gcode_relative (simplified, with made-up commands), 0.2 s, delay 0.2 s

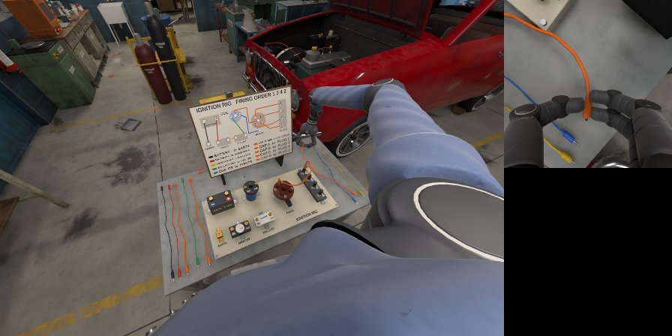R 749 -739 868, -11 16 -98, 85 53 0, 6, tips 0 -16 158, 15 11 160, -15 14 160. Base. Camera 127 -42 1724, 55 -26 -79, -43 -90 0

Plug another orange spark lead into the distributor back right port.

G91 G1 X-20.7 Y2.8 Z6.3 A2.8 B0.5 C-13.3 S0.0
